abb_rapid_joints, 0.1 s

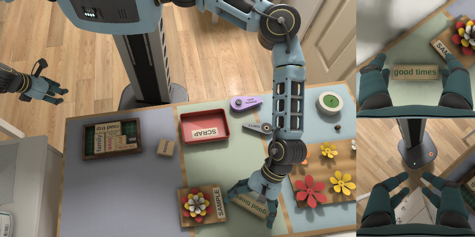R joints 91 69 -106 128 106 -79 -6, 289 -192 93, -37 21 -91, 49 87 0, 26, tips 19 -21 131, 19 21 131, -19 21 131, -19 -21 131. L joints 85 68 -112 66 -52 36 -137, 590 472 39, 53 -25 -81, -42 -91 0, 112, tips 19 66 131, 19 -66 131, -19 -66 131, -19 67 131. Torso joints 678. Base. Camera 703 312 825, -43 -9 -90, -12 99 -5
T_ROB_R: MoveAbsJ [91.0,68.7,-105.8,127.8,106.4,-79.3,-5.9], vmax, fine, tool0;
T_ROB_R: g_MoveTo 25.6;
T_ROB_R: Set_thumb [18.6,-21.1,131.1];
T_ROB_R: Set_index [18.6,20.7,131.2];
T_ROB_R: Set_middle [-18.6,21.3,131.2];
T_ROB_R: Set_ring [-18.6,-21.4,131.1];
T_ROB_L: MoveAbsJ [85.1,67.8,-112.2,66.0,-52.0,36.0,-137.5], vmax, fine, tool0;
T_ROB_L: g_MoveTo 111.7;
T_ROB_L: Set_thumb [18.6,66.1,130.9];
T_ROB_L: Set_index [18.6,-66.1,130.7];
T_ROB_L: Set_middle [-18.6,-66.3,131.1];
T_ROB_L: Set_ring [-18.6,66.5,131.2];
Set_torso [678.0];
Set_base [0.0,0.0,0.0];

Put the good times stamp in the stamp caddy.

T_ROB_R: g_MoveTo 25.8;
T_ROB_R: Set_thumb [18.6,-20.5,130.9];
T_ROB_R: Set_index [18.6,21.0,131.2];
T_ROB_R: Set_middle [-18.6,20.7,131.4];
T_ROB_R: Set_ring [-18.6,-20.6,131.4];
T_ROB_L: MoveAbsJ [85.0,67.7,-112.5,65.8,-51.7,35.8,-137.7], vmax, fine, tool0;
T_ROB_L: Set_middle [-18.6,-66.2,131.2];
T_ROB_L: Set_ring [-18.6,66.5,131.3];
